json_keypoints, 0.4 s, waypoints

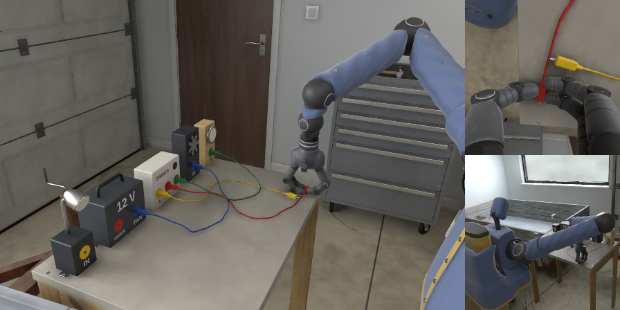R 560 -368 2, 1 -10 -99, 100 10 0, 6, tips 0 -17 158, 15 11 157, -15 13 160. Base. Camera 254 779 667, 41 -81 -42, -89 -46 2
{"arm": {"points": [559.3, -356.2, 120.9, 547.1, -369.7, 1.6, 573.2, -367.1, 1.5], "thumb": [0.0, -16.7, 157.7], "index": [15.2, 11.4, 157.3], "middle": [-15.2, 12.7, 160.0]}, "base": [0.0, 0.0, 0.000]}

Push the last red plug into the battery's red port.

{"arm": {"points": [560.2, -355.5, 126.0, 551.1, -368.8, 6.7, 571.0, -366.8, 6.6], "thumb": [0.0, 3.3, 145.6], "index": [15.2, -1.6, 151.3], "middle": [-15.2, -5.1, 149.9]}, "base": [0.1, 0.0, 0.000]}
